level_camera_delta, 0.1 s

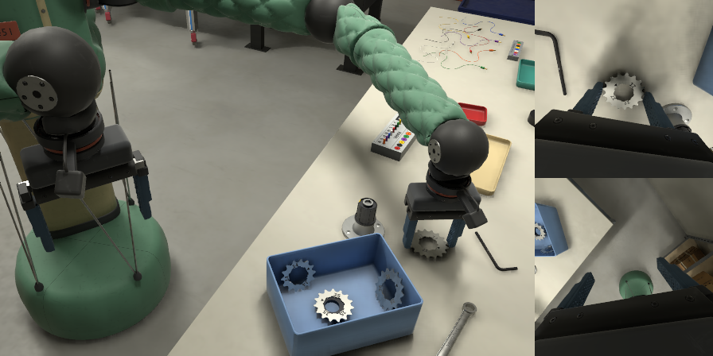R -209 448 450, 0 100 0, -88 0 -48, 110. L 299 672 635, 0 100 0, -100 0 -4, 71. Camera 690, 0 64 77, 100 -1 0

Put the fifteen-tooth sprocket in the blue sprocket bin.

R500500500500500500500 L500472499500500500496
